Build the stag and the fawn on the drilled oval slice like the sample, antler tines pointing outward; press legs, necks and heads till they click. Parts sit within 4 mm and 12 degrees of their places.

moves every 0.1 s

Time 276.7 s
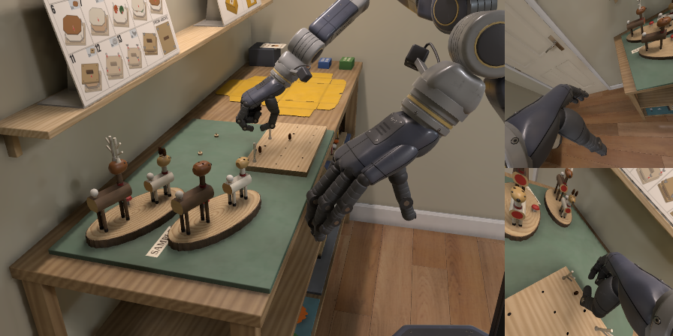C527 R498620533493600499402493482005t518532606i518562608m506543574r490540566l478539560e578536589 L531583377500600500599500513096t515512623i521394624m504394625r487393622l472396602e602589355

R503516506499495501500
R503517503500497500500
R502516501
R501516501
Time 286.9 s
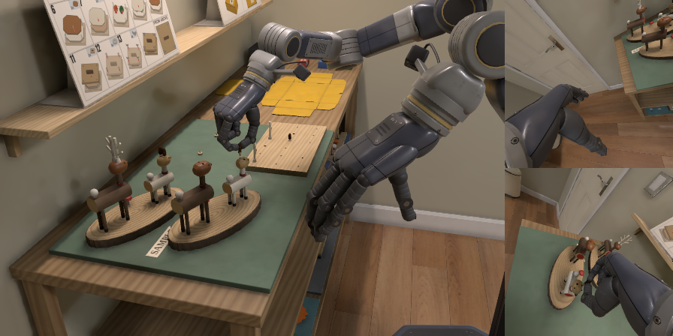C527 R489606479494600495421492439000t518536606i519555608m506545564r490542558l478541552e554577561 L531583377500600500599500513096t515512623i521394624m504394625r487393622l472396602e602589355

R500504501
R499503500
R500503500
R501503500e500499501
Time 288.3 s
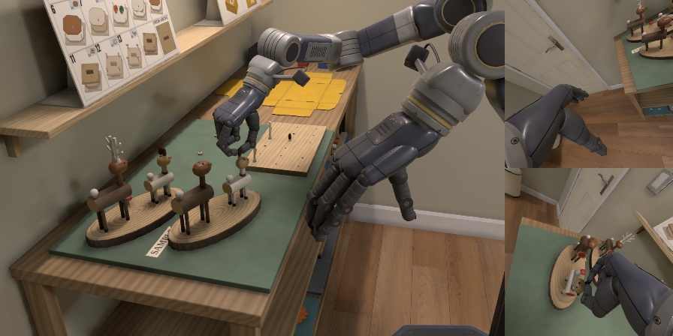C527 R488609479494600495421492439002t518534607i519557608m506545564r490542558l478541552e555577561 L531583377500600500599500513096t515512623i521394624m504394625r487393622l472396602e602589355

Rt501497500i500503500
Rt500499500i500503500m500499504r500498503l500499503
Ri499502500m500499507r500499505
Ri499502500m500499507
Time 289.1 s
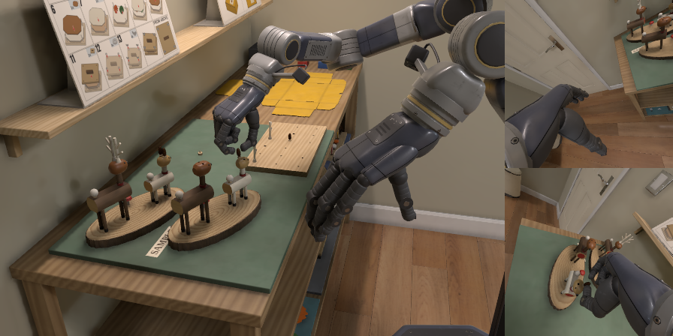C527 R488607478494600495421492439006t518532607i518562608m507544573r490541564l479538557e554577561 L531583377500600500599500513096t515512623i521394624m504394625r487393622l472396602e602589355

R505481511
R509483521m500500501r500499501
R514490533499502500500l500501501e519500524
R517496542499503500500e527504529
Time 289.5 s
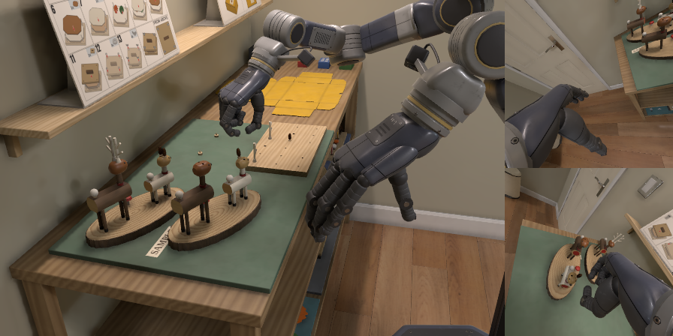C527 R491601485494600495421492439006t518532607i518562608m507543574r490540566l478538559e559575567 L531583377500600500599500513096t515512623i521394624m504394625r487393622l472396602e602589355

R519499547500502500500e533508528
R519500548500502500500e536508526
R519499548500503500500e538507524
R520500548501503500500e539507520
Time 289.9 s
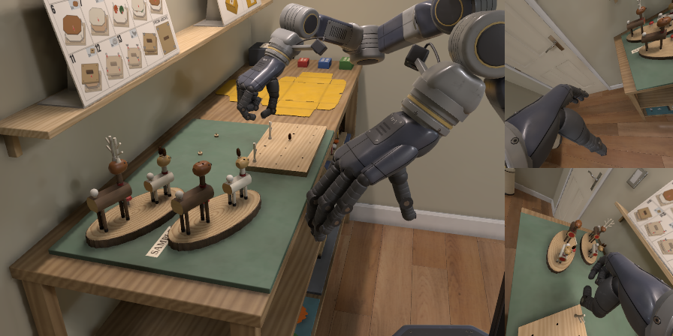C527 R500600508493600495418491443006t518532607i518562608m507543574r490540566l478539559e575579579 L531583377500600500599500513096t515512623i521394624m504394625r487393622l472396602e602589355

R520500548500503499500e540506517
R519500547500503499500e539505514
R519499548500503500500e539505511
R518500544500503500500e537504508
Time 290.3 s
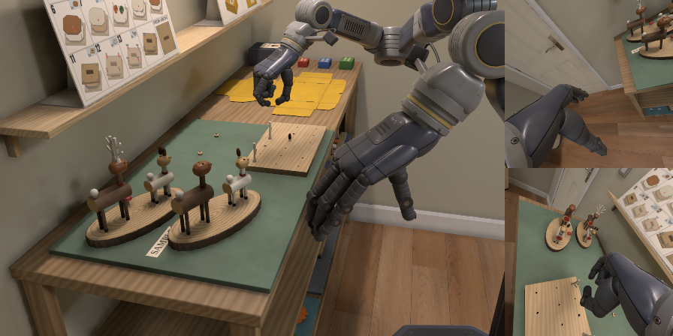C527 R508601526493600495416491447006t518532607i518562608m507543574r490540566l478539559e594582585 L531583377500600500599500513096t515512623i521394624m504394625r487393622l472396602e602589355

R516501538
R513504532501502499500
R511508528
R510513524500502500500
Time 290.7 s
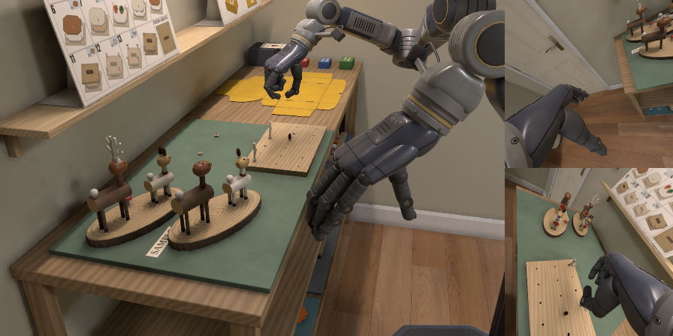C527 R515603544493600496414492450006t518532607i518562608m507543574r490540566l478539559e606584586 L531583377500600500599500513096t515512623i521394624m504394625r487393622l472396602e602589355

R508519520
R507525516500501500500
R506530513500502500500e516513490
R505535510e515514489
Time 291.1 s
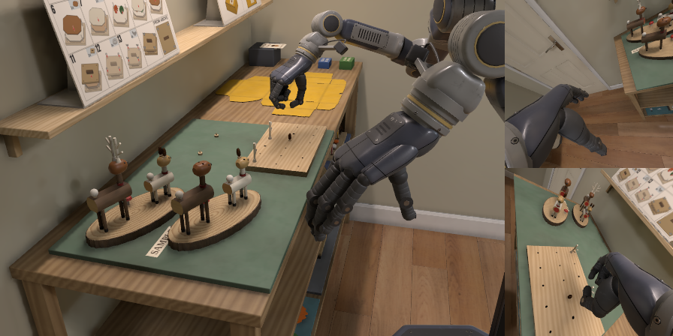C527 R518613552493600495413491452006t518532607i518562608m507543574r490540566l478539559e615591582 L531582377500600500599500513096t515512623i521394624m504394625r487393622l472396602e602589355

R503538506e512516487
R502536503
R502530501
R501522501
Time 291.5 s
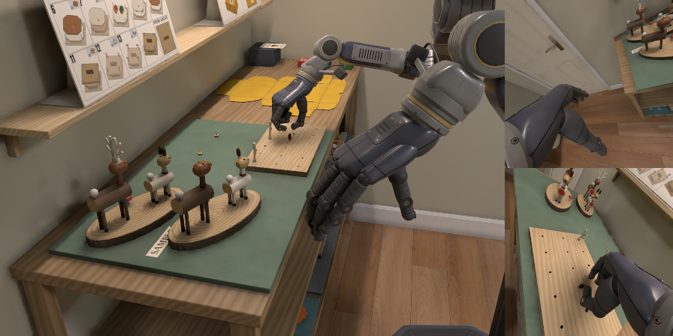C527 R519629553493600495412491452006t518532607i518562608m507543574r490540566l478539559e619597576 L531582377500600500599500513096t515512623i521394624m504394625r487393622l472396602e602589355

R501514500
R501507500
R501502500
R501500500
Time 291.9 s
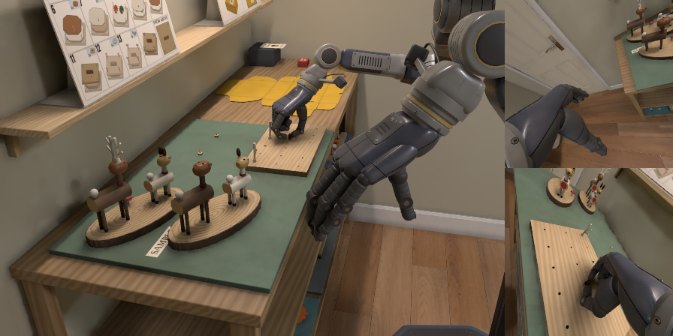C527 R519633553493600496412491452006t518532607i518562608m507543574r490540566l478539559e620599574 L531583377500600500599500513096t515512623i521394624m504394625r487393622l472396602e602589355

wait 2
Rt500505499i501495500
hold
Rt500504500i500495500
Ri500495500
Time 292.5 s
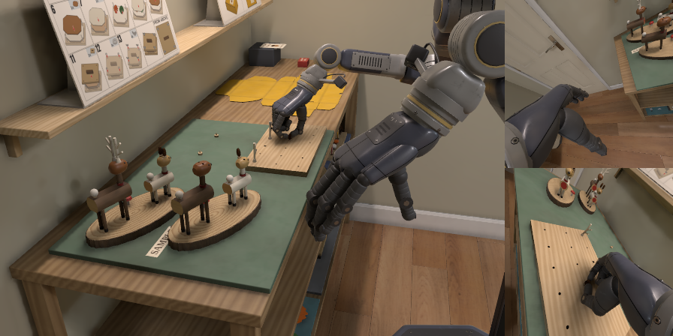C527 R519633553493600496412491453000t518536606i519557608m507543574r490540566l478539559e620599574 L531583377500600500599500513096t515512623i521394624m504394625r487393622l472396602e602589355

Ri500495500
Rt500497500i500499500
Rt500500498i500499498m500500499r500500499l501500499
Ri500499498m500500497r500500497l501500497
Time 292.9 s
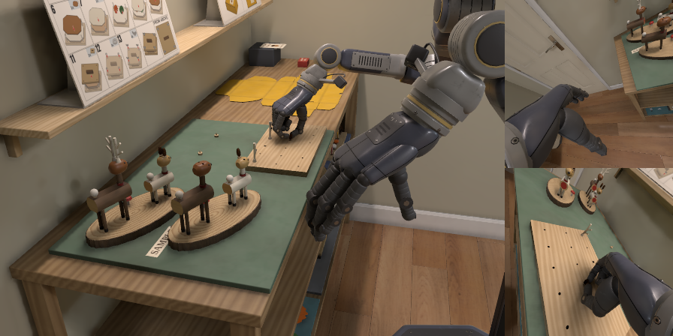C527 R519633553493600496412491453000t517535606i519555608m507543574r490540566l478539559e620599574 L531583377500600500599500513096t515512623i521394624m504394625r487393622l472396602e602589355

Rt500503499i500497499
Rm500500497r500500497
Ri500498500m500500497r500501498l500501498
Rm500500497r500501498
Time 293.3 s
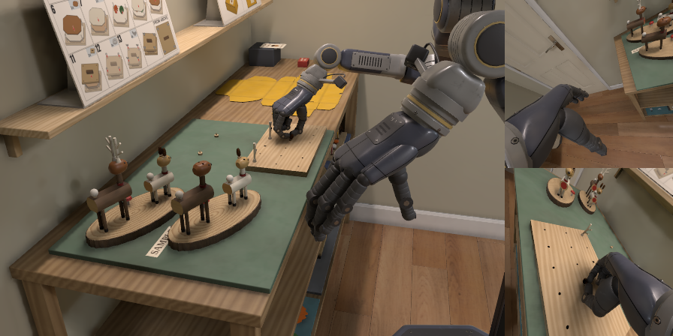C527 R519633553493600496412491452000t517537605i519553607m507544570r490540562l479540556e620599574 L531583377500600500599500513096t515512623i521394624m504394625r487393622l472396602e602589355

Ri500499500
Ri500499500
Rt500498500i499504500m500500502r500500502l500500501
Rt500495501i499508501m499500505r500499503l500500502
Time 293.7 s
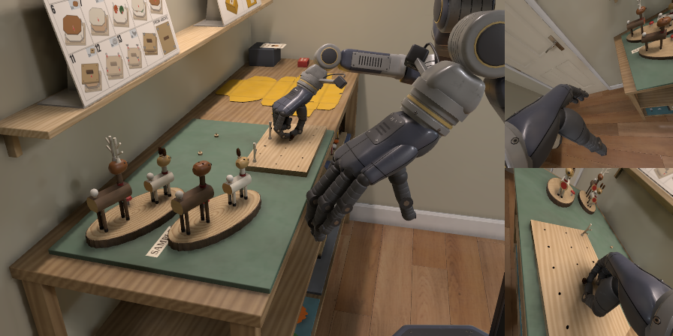C527 R519633553493600496412491453000t517538605i519552607m507544569r490541561l479540555e620599574 L531583377500600500599500513096t515512623i521394624m504394625r487393622l472396602e602589355

Rt500495501i499509501m499500505
Rr500500502l500500502
Rm500500502r500500502
hold
Rl500499501
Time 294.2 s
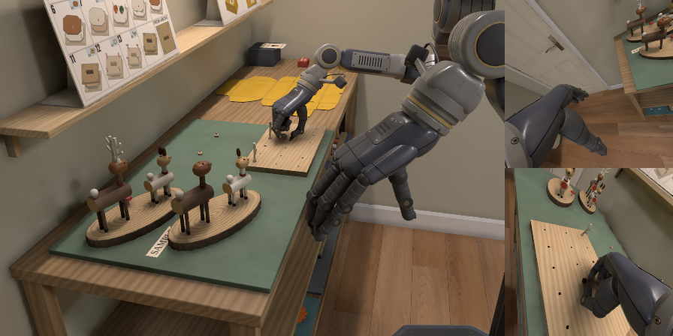C527 R519633553493600496412491453005t517533606i518561608m506543574r490540566l478539559e620599574 L531583377500600500599500513096t515512623i521394624m504394625r487393622l472396602e602589355

Rr500500501
hold
Rl501500501
Rl501500501
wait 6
R502500497
R503501495
R504501495
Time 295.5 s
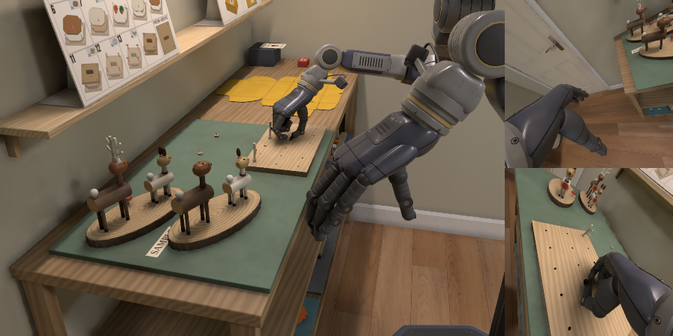C527 R519634552493600496412491453005t517532606i518561608m506543574r490540566l479539560e620599573 L531583377500600500599500513096t515512623i521394624m504394625r487393622l472396602e602589355

R504501495
hold
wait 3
R501499501
hold
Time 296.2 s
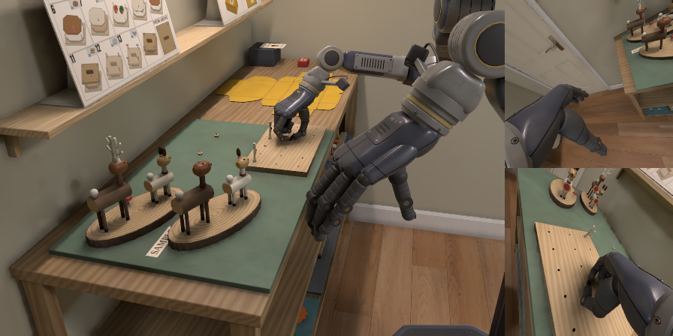C527 R520634551493600496412491452005t517532606i518561608m506543574r490540566l479539560e621600573 L531583377500600500599500513096t515512623i521394624m504394625r487393622l472396602e602589355

hold
hold
Rt500505500i500495500
hold
Ri500495500
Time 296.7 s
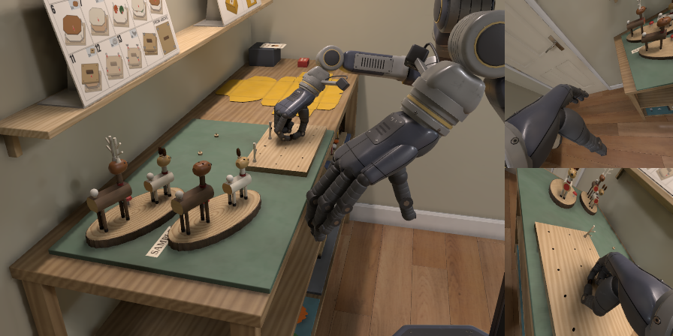C527 R520634551493600496412491453000t517536607i518558608m506543574r490540566l479539560e621600573 L531583377500600500599500513096t515512623i521394624m504394625r487393622l472396602e602589355

Ri501494500
Rt500498499i500498499m500500499r500500499
Rt501501498i501497497m500500497r500500497l500500498
hold
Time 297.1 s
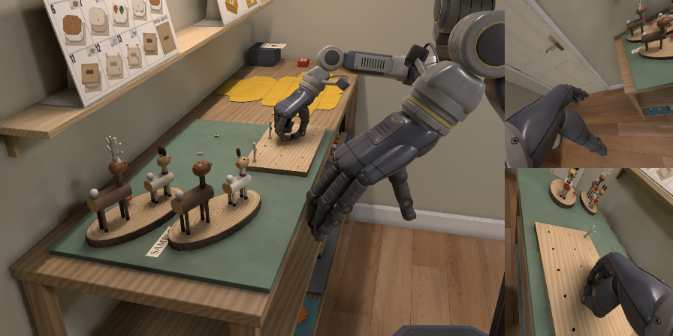C527 R520634551493600496412491452000t518535606i519555607m506543573r490540565l479539559e621600573 L531583377500600500599500513096t515512623i521394624m504394625r487393622l472396602e602589355

Rt501505498i501497498m500500497r500500497l500500497
Rt500504499m500500497r500500497
Ri500497500m500500497r500500497l501500498
Rm500500497r500500497l501501498
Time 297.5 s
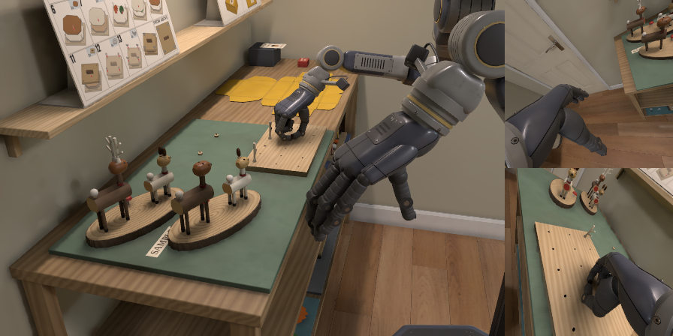C527 R520634551493600496412491453000t518536606i519556608m506544569r490540561l479539556e621600573 L531583377500600500599500513096t515512623i521394624m504394625r487393622l472396602e602589355

Rm500500497r500500497l500501498
Ri501496498m500500497r500501498l500500498
R500499500r500501498l500500498
R499499502m500501498l500501498
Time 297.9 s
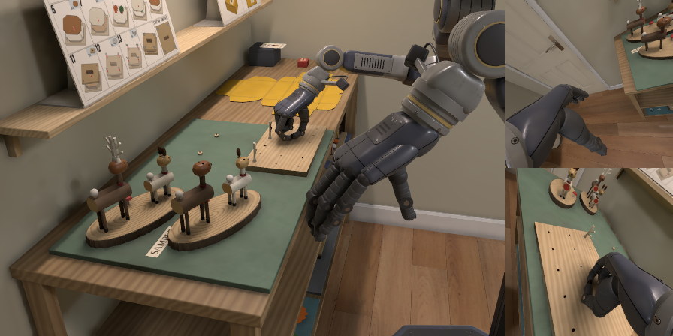C527 R520634551493600496412491452000t517536606i519555608m506544566r490540559l479540554e621600573 L531583377500600500599500513096t515512623i521394624m504394625r487393622l472396602e602589355

R499499503
R499499503r499501499
R499499503
R499499502
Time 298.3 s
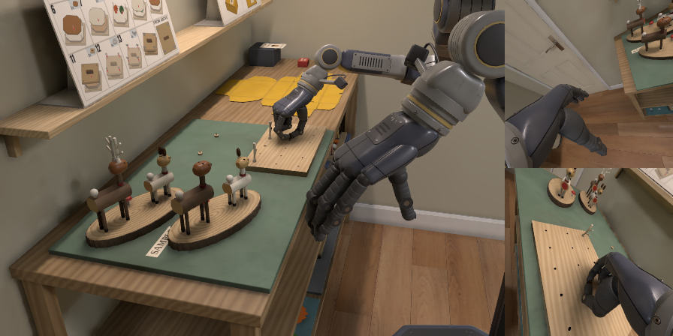C527 R519634553493600496412491453000t517536606i519555608m506545565r490541557l478541552e620599573 L531583377500600500599500513096t515512623i521394624m504394625r487393622l472396602e602589355

R500500502
R500500502
R500500502
hold
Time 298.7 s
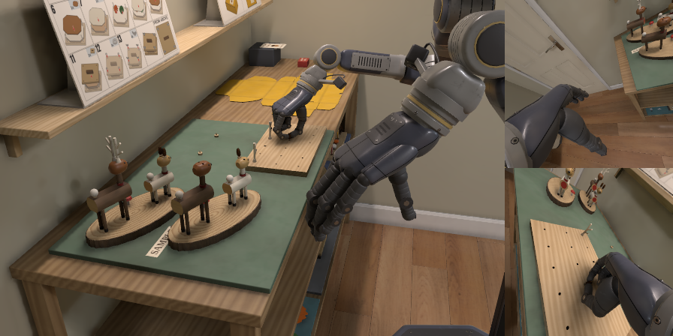C527 R519634553493600496412491453000t517536606i519555608m506545565r490541557l478541552e620599574 L531583377500600500599500513096t515512623i521394624m504394625r487393622l472396602e602589355

hold
hold
R501493500
R501484500
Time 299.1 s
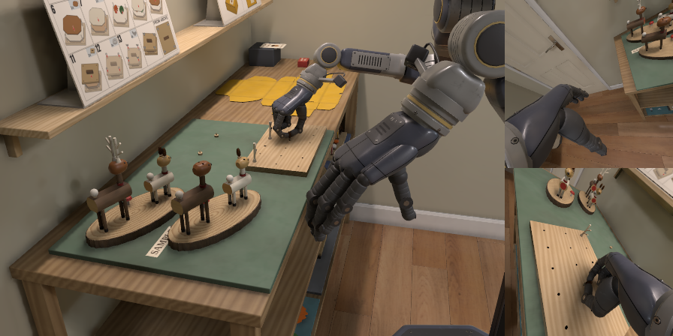C527 R519632553493600496412491453000t517536606i519555608m506545565r490541557l478541552e620599574 L531583377500600500599500513096t515512623i521394624m504394625r487393622l472396602e602589355

R500472499e495487512
R500462498e492482516
R500456497e488480518
R499453494500499500500
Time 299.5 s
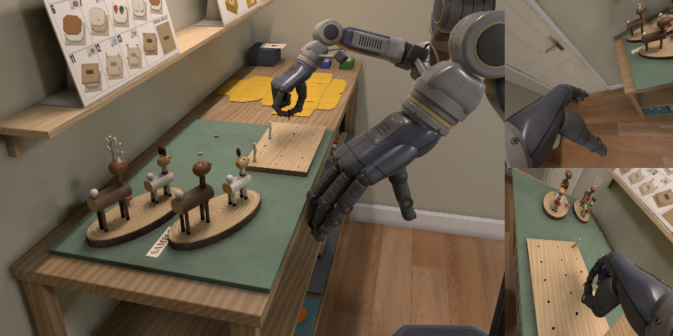C527 R518615552493600496413491452000t517536606i519555608m506545565r490541557l478541552e616592580 L531583377500600500599500513096t515512623i521394624m504394625r487393622l472396602e602589355

R498456491500498500500
R497463489
R496470487500499500500
R496475485500498500500
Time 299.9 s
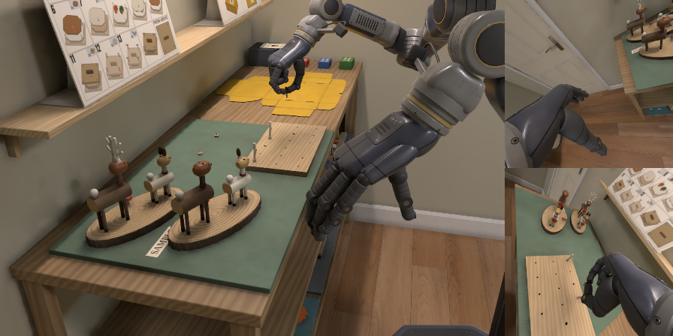C527 R516599547493600496414492450000t517536606i519555608m506545565r490541557l478541552e609584586 L531583377500600500599500513096t515512623i521394624m504394625r487393622l472396602e602589355

R495480482e481484507
R493485478500499500500
R491491474500498500500
R490495469
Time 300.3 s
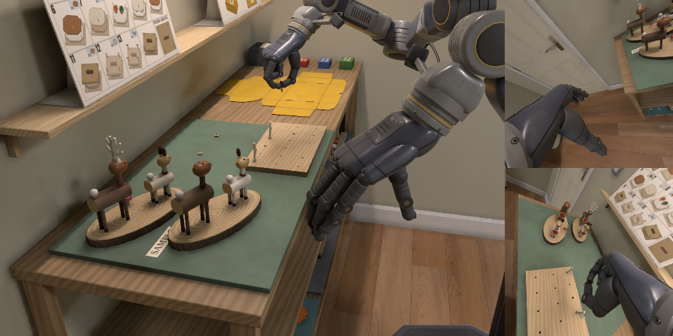C527 R512594537493600496415492448000t517536606i519555608m506545565r490541557l478541552e599578588 L531582377500600500599500513096t515512623i521394624m504394625r487393622l472396602e602589355

R488498461500498500500
R485499454500497500500e462492492
R483500451500497501500e459490488
R484500451500497501500t501504498r500501500e458491484
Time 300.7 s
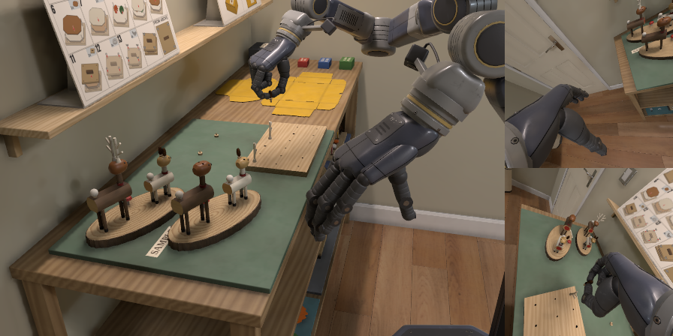C527 R505593516493600496417492444000t517536606i519555608m506545565r490541557l478541552e583575585 L531583377500600500599500513096t515512623i521394624m504394625r487393622l472396602e602589355

R484500450500497500500e458492481
R484499450500498500500
R484499450500498501500
R484499451500497501500
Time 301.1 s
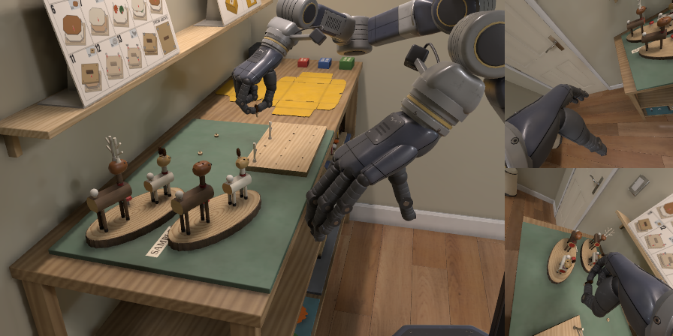C527 R497594494494600496420493441000t518536606i519555608m506545565r490542557l478541552e564571575 L531583377500600500599500513096t515512623i521394624m504394625r487393622l472396602e602589355

R485500454e468491471
R486503458499498500500e473492472
R490509470
R495514481500499501500
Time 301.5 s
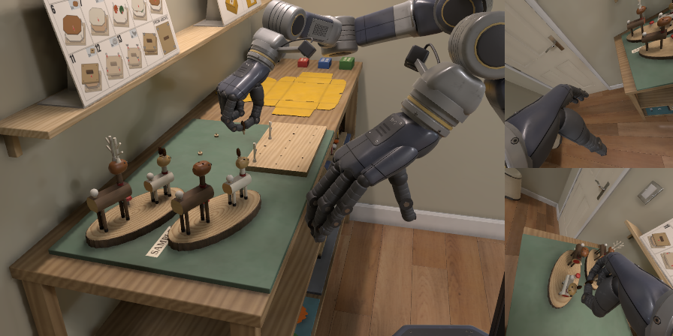C527 R491596479495600496421493439000t518536606i519555608m506545565r490542557l478541552e552569563 L531583377500600500599500513096t515512623i521394624m504394625r487393622l472396602e602589355

R498515492
R500512499
R502506501
hold
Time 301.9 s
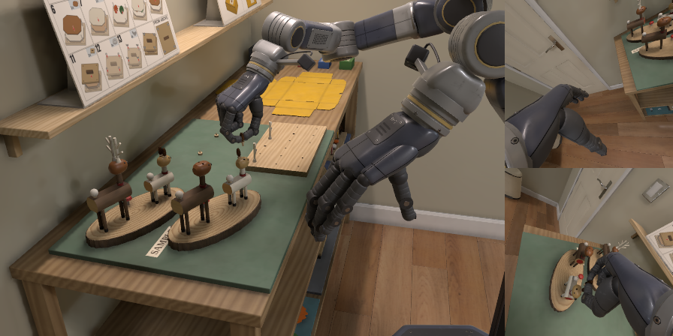C527 R490601476494600496421493439000t518536606i519555608m506545565r490542557l478541552e551571561 L531583377500600500599500513096t515512623i521394624m504394625r487393622l472396602e602589355

R501499501
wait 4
R501499502
hold
hold
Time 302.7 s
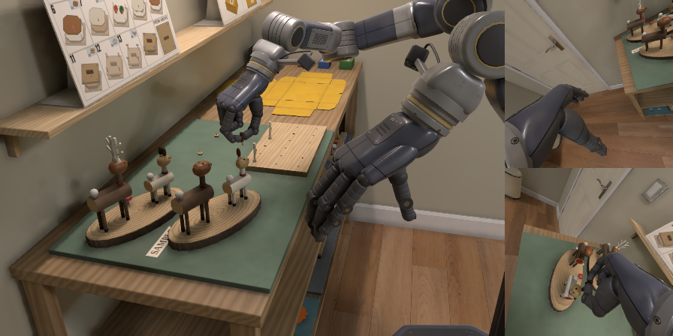C527 R490601477494600496421492439000t518536606i519555608m506545565r490542557l478541552e552571561 L531583377500600500599500513096t515512623i521394624m504394625r487393622l472396602e602589355

hold
R501506500
R502511500
R502512501t501503499i500496498
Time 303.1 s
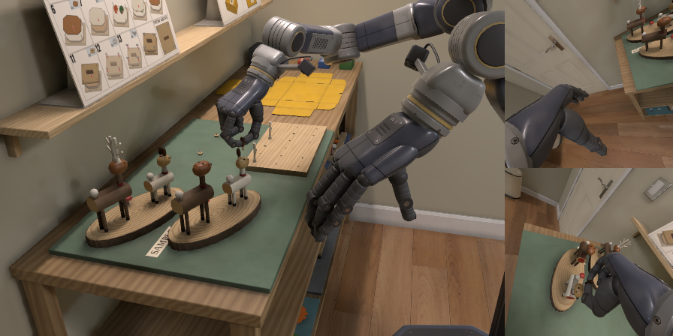C527 R490604476494600496421492439000t518536606i519555608m506545565r490542557l478541552e552573561 L531583377500600500599500513096t515512623i521394624m504394625r487393622l472396602e602589355

R502511502
R502507501
hold
hold
hold
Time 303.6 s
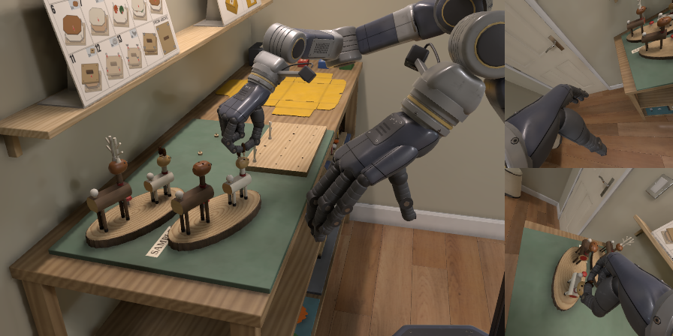C527 R491606476494600496421492439000t518536606i519555608m506545565r490542557l478541552e553575561 L531583377500600500599500513096t515512623i521394624m504394625r487393622l472396602e602589355

R502501501
R503503501
R502503501
R500503501
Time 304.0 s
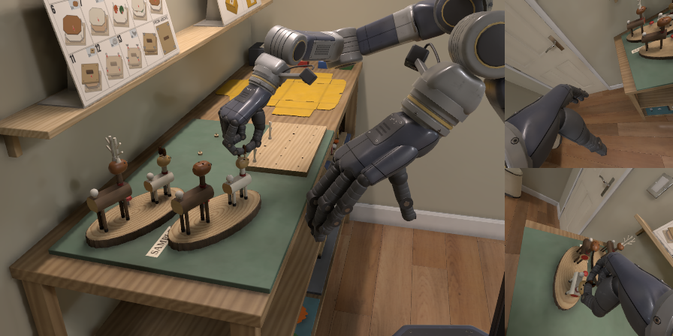C527 R491608477494600496421492439000t518536606i519555608m506545565r490542557l478541552e554576561 L531583377500600500599500513096t515512623i521394624m504394625r487393622l472396602e602589355

R498503501
R499503500
R500502500
R502502500
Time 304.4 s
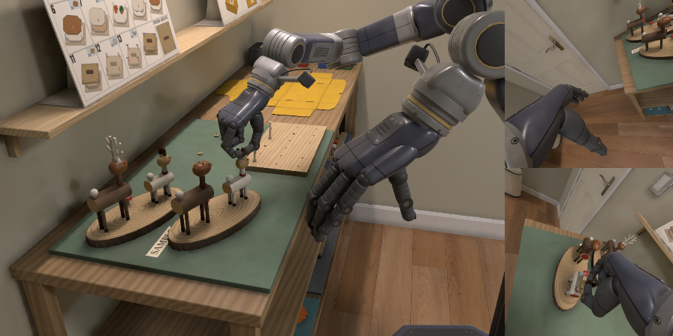C527 R490609476494600496421492439000t518536606i519555608m506545565r490542557l478541552e554576561 L531583377500600500599500513096t515512623i521394624m504394625r487393622l472396602e602589355

hold
R501500501
hold
hold
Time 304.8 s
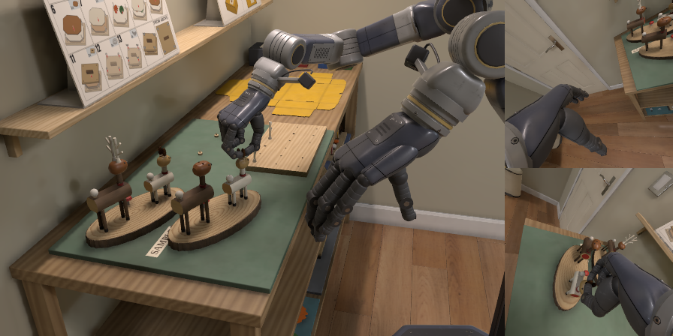C527 R490609476494600496421492439000t518536606i519555608m506545565r490542557l478541552e554577561 L531583377500600500599500513096t515512623i521394624m504394625r487393622l472396602e602589355

hold
Ri501497498
Rt500501500i500499500
Rt500499500i500501500
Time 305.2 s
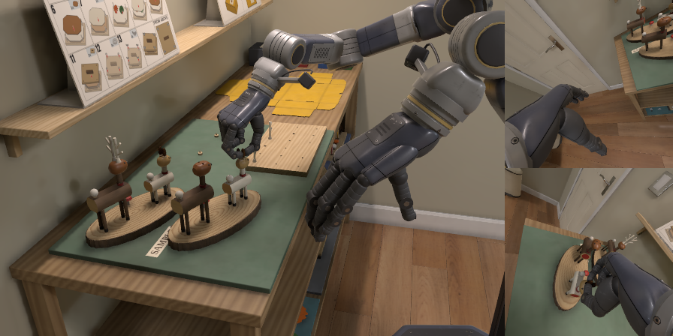C527 R490609476494600496421492439000t518536606i519556608m506545565r490542557l478541552e554577561 L531583377500600500599500513096t515512623i521394624m504394625r487393622l472396602e602589355

Rt500498500i500502500
Rt500496501i499503500
Rt500496500i499504500
Rt500498500i499504500m500500502r500500501l500499501
